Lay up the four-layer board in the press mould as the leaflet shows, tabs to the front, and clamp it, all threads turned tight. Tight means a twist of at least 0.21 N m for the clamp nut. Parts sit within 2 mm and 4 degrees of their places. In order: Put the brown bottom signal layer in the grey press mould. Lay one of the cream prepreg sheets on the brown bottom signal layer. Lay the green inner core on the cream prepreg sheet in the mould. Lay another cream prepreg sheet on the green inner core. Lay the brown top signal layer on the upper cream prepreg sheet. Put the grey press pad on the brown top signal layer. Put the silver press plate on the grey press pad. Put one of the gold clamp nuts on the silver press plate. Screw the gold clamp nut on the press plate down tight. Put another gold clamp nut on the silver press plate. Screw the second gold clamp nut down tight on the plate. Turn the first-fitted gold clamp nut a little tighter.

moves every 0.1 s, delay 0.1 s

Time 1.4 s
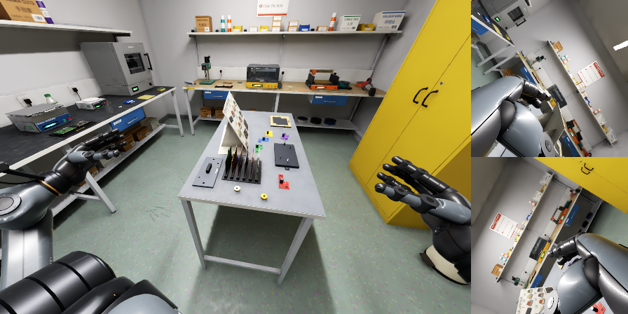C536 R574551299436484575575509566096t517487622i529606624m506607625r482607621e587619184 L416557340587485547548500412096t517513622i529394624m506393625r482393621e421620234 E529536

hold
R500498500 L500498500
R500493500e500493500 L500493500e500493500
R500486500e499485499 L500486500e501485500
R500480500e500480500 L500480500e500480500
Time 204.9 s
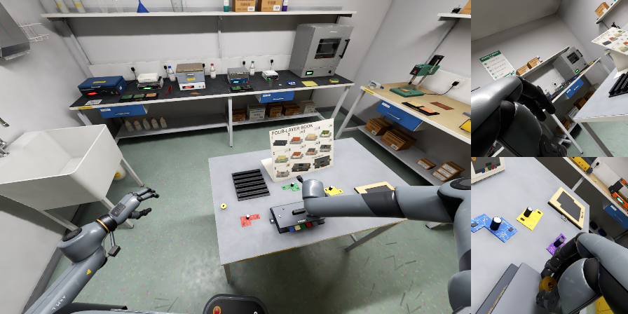C544 R597674337498600501600502497017t517530623i525563624m506565625r486543556e608565281 L415645326529577557464564432046t517485623i526422625m506422625r487460567e398600200 E503545

R501501500499542500500
R501501499499527500500
hold
hold
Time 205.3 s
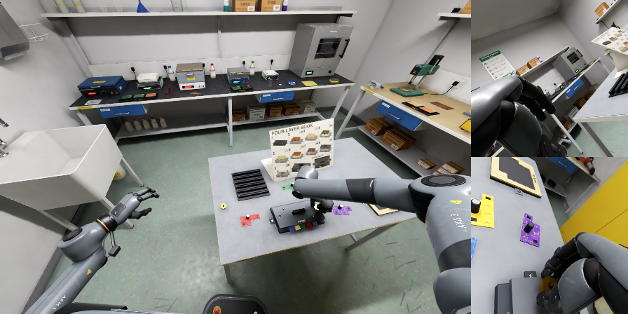C544 R597674337499600500590501456017t516530623i525563624m506565625r486543556e603569284 L415645326529577557464564432046t517485623i526422625m506422625r487460567e398600200 E503545

R501501499t504527490i499488496m500486494
R501501500500498500500t502513497i500495499m500494498
R501501500500485500500t500499500i500501500m500500501
R501501500500470500500m500501500e511489493
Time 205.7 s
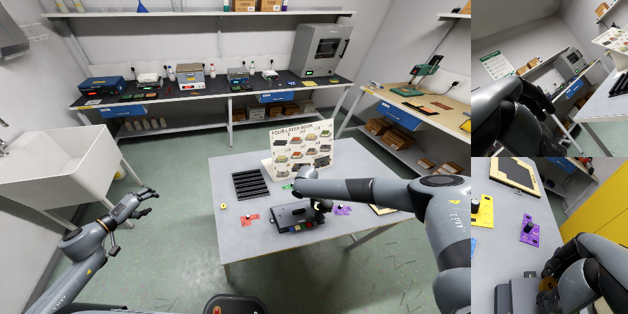C544 R597674337499600500593501464019t517528624i525563624m506565625r486543556e605568283 L415645326529577557464564432046t517485623i526422625m506422625r487460567e399600200 E503545

R500501500500458500500t499499500i500502500m500502500
R499501500500450500500t499500499i500503500m500502499e520484483
R499500499500446501500t500498499i500504500m500504499
R499500498500446501500t500497499i500504500m500503500r500498504e521482478
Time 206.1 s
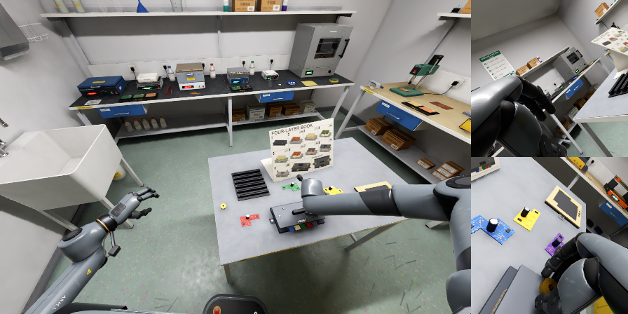C544 R597674337499600500594501534026t516524624i525566624m506567624r486543556e612562277 L415645326529577557464564432046t517485623i526422625m506422625r487460567e398600200 E503545

R499500497500445501500r500497506
R498499499500444501500i500502500r500498507
R498499499500445501500t500500501r500499506 L500500500
R498500498500447501500r500500504e513497477
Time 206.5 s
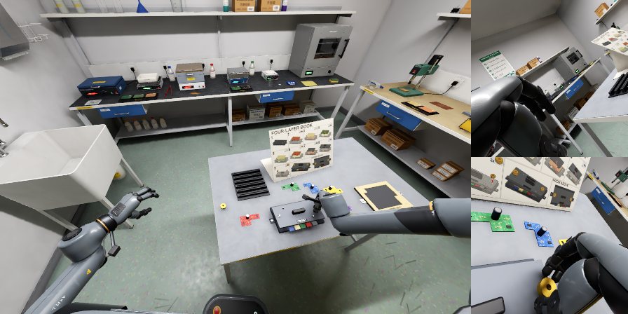C544 R597673338500600500540500592030t517522623i526569624m506570625r487540564e620556267 L415644326529577557464564432046t517485623i526422625m506422625r487460567e398600200 E503545

R498500498500458501500r500500503
R500501497499472501500t500501500
R499500498500477501500
R499500499500477501500
